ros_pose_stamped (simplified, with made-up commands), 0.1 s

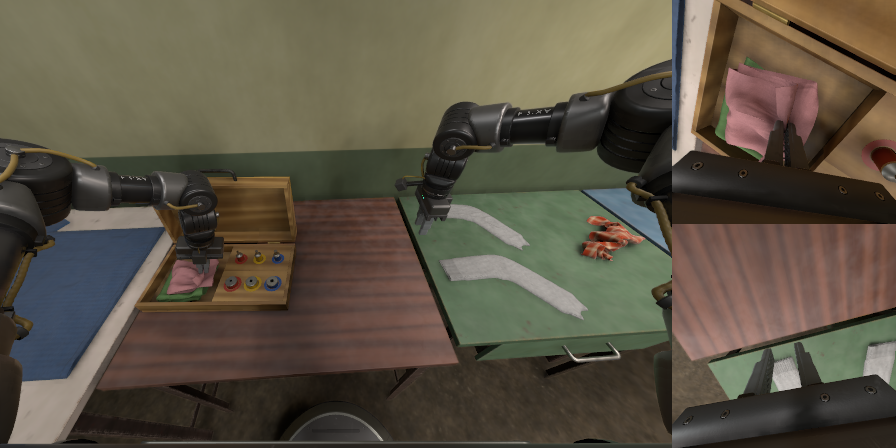R 583 -245 172, 0 0 -100, 100 1 0, 29. L 522 406 48, -8 30 -95, 25 -92 -31, 4. Base. Head 0 45. Camera 132 0 632, 71 0 -71, 0 -100 0
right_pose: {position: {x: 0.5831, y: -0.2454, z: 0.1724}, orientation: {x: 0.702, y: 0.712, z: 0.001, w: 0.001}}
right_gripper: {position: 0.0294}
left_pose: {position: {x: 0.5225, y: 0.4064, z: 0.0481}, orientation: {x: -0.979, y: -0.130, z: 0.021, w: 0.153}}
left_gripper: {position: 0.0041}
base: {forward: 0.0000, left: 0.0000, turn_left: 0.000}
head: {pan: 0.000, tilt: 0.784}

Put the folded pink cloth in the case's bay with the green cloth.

right_pose: {position: {x: 0.5831, y: -0.2456, z: 0.1723}, orientation: {x: 0.702, y: 0.712, z: 0.001, w: 0.001}}
left_pose: {position: {x: 0.5227, y: 0.4065, z: 0.0489}, orientation: {x: -0.979, y: -0.130, z: 0.020, w: 0.158}}
left_gripper: {position: 0.0191}
base: {forward: 0.0001, left: 0.0000, turn_left: 0.000}
head: {pan: 0.002, tilt: 0.785}
